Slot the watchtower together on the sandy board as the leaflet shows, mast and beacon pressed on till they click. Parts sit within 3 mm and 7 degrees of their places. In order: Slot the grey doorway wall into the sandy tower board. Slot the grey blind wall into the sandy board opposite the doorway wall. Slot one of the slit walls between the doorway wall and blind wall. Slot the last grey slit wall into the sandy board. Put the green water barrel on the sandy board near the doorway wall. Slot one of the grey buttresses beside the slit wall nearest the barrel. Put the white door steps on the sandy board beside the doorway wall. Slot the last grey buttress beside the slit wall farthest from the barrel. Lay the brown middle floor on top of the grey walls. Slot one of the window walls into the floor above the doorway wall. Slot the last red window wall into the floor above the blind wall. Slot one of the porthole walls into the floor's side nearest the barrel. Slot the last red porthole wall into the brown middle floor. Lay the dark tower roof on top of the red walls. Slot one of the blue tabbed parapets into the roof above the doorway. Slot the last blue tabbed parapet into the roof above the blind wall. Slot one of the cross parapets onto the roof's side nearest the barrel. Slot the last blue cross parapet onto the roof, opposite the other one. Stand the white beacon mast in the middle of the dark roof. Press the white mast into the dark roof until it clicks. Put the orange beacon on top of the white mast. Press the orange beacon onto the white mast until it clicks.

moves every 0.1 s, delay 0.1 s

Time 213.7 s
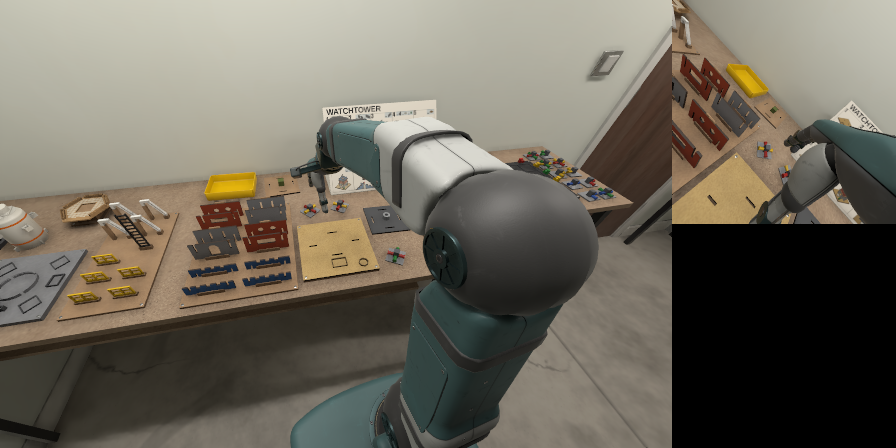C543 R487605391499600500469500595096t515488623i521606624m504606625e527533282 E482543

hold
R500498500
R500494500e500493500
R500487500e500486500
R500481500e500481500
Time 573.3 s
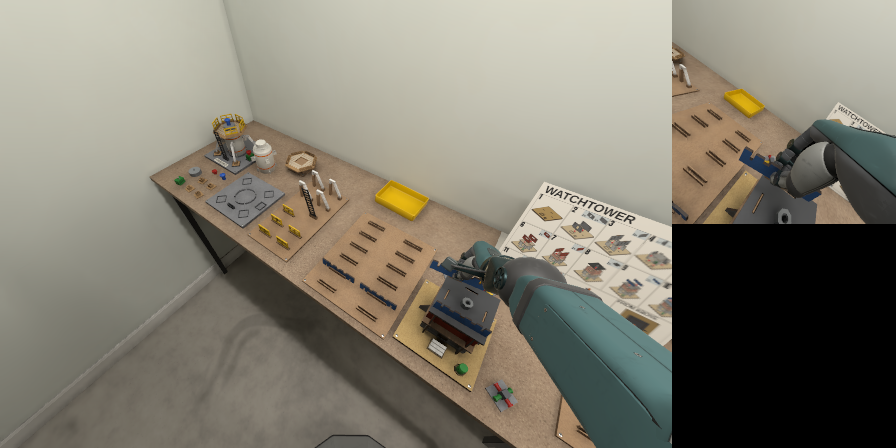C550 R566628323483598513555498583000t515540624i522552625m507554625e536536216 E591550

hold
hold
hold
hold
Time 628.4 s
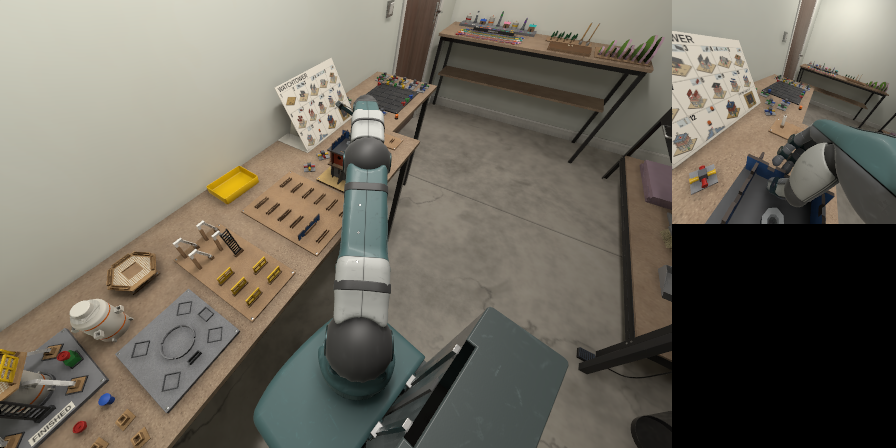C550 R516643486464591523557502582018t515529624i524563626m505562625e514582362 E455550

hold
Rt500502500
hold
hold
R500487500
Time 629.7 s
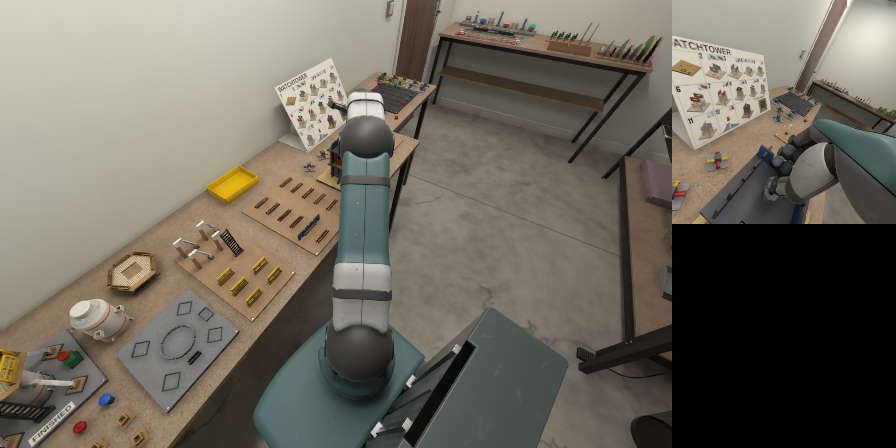C550 R510634475474595518540493591014t515532624i524561625m506562625e511566353 E455550

R484510469500486489500
R483511469500486489500
R482512470501486489500
R483513470501486489500
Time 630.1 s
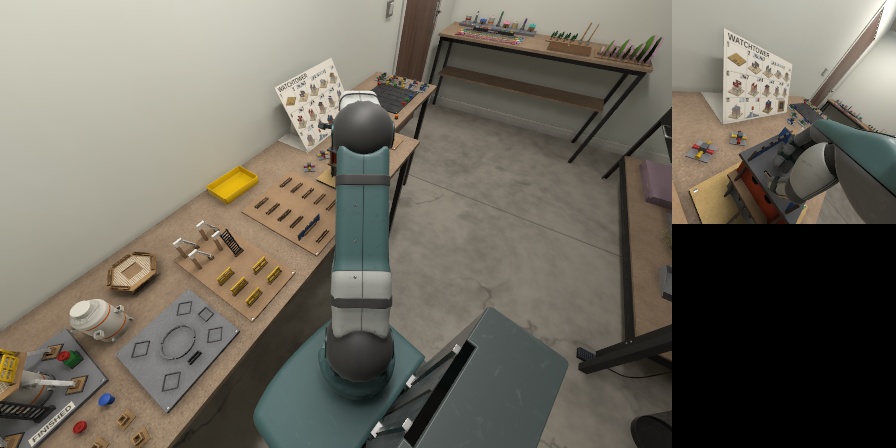C550 R504639461487598515518487597014t515532624i524561625m506562625e509556345 E455550

R483513470500486489500
R483513470500486489500
R483512470501486489500
R483512470502486489500
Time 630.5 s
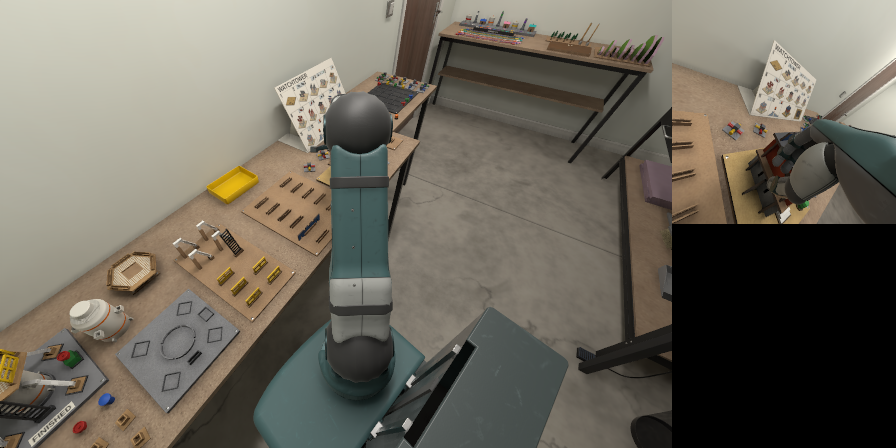C550 R497645448500599516495484599014t515532624i524561625m506562625e506550338 E455550

R484512471502486489500
R484513471501486489500
R484513471501486489500
R484512470502486490500
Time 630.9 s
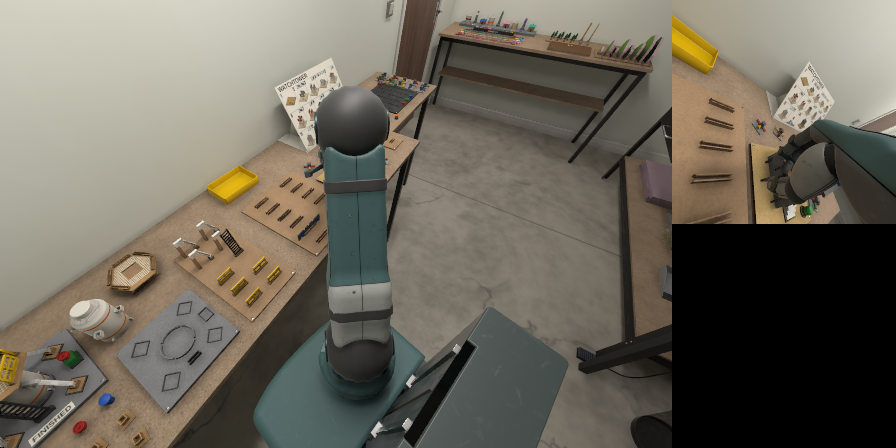C550 R491650435513597520471484594014t515532624i524561625m506562625e503546332 E455550

R484512470502486490500
R484512471502486490500
R485513471502486490500
R485513471502485490500
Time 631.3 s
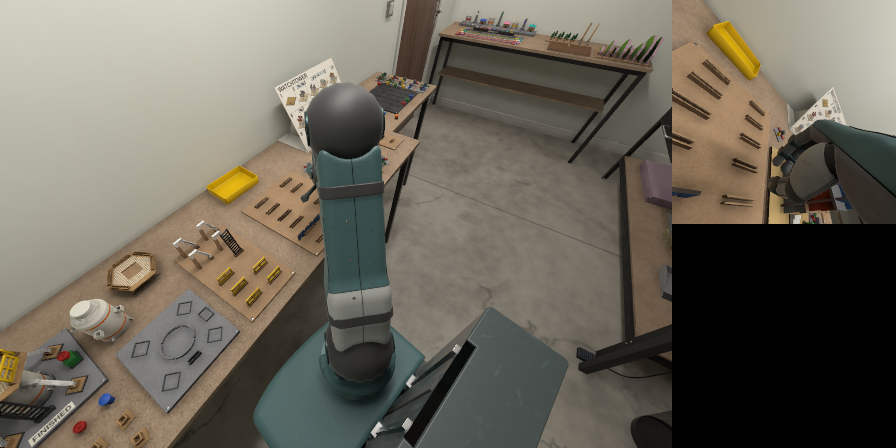C550 R485655423523593528449487585014t515532624i524561625m506562625e501543328 E455550

R485512471503485490500
R485512471503485490500
R485512472503486490500
R486512473503486491500
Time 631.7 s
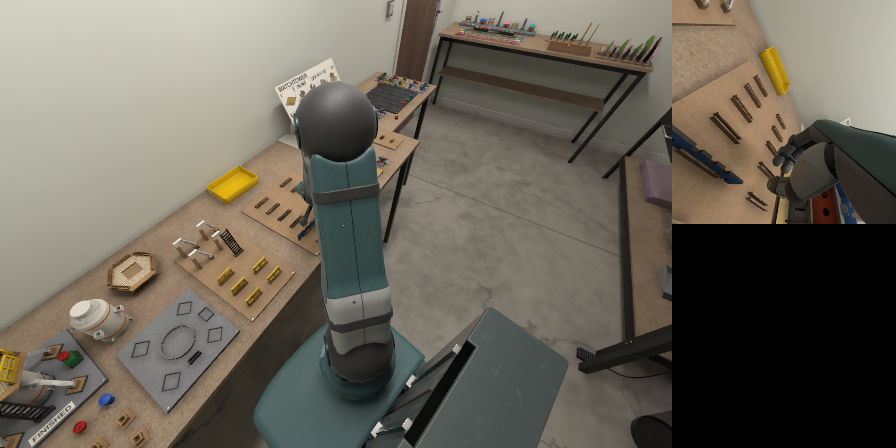C550 R479661409531586540428494569014t515532624i524561625m506562625e497541324 E455550

R486511474503487491500
R489509479503489493500
R493506485502493495500
R497503493500497498500
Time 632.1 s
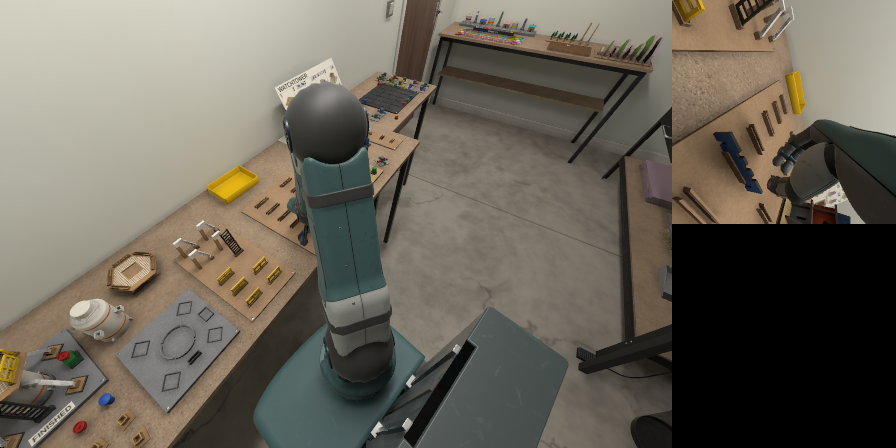C550 R475664401533581548418499557014t515532624i524561625m506562625e495541324 E455550

R498501498500499499500
hold
hold
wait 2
B498500501
